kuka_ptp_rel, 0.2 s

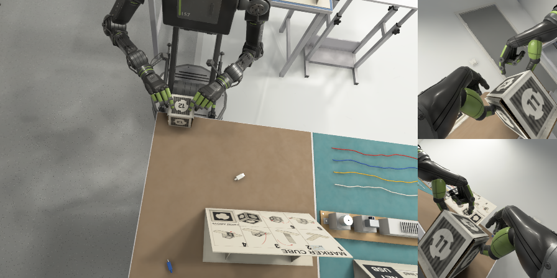R joints -2 30 -22 130 34 -25 -5, 429 -61 105, 60 49 -64, 49 41 77, 24, tips 12 20 124, 15 74 125, 6 44 75, -10 40 67, -21 39 59. L joints -7 12 -17 131 34 -35 -20, 426 35 104, 62 -46 -64, -51 39 -77, 23, tips 13 -20 124, 15 -73 125, 7 -43 75, -10 -41 66, -21 -39 60. Torso joints 375. Base. Camera 936 32 1101, -36 7 -93, -10 99 12

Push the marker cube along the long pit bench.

R: PTP_REL {A1 0.35, A2 -0.96, A3 -0.17, A4 0.20, A5 -0.69, A6 -0.99, A7 0.10}
R: GRIP(23.5)
L: PTP_REL {A1 0.58, A2 0.42, A3 -0.88, A4 0.20, A5 -1.71, A6 0.00, A7 2.00}
L: GRIP(22.3)
L: SET_thumb({thumb_x 1.2, thumb_y 0.0, thumb_z 0.2})
